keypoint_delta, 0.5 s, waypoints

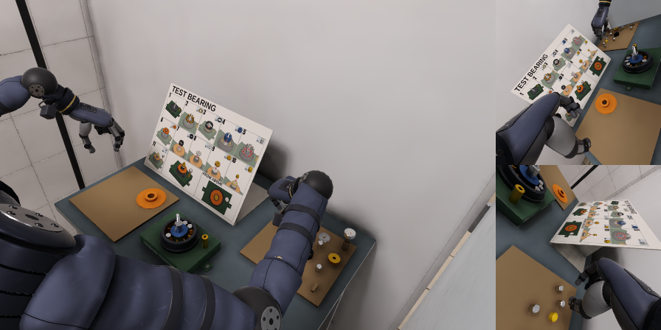R 141 649 637, 25 94 23, -67 0 74, 13, tips 15 27 124, 15 67 126, 6 44 74, -10 40 66, -21 39 59. L -370 554 759, 0 100 0, -94 0 -34, 47, tips 15 -16 125, 24 -78 126, 7 -78 125, -10 -40 66, -21 -39 59. Base. Camera 1568, 4 62 79, 100 -6 0

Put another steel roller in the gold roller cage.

R533537508505499500497500505t500500500i499500500m500500500r500500500l500500500 L500500500496500499504500502t500500500i500501500m500500500r500500500l500500500 B500500500
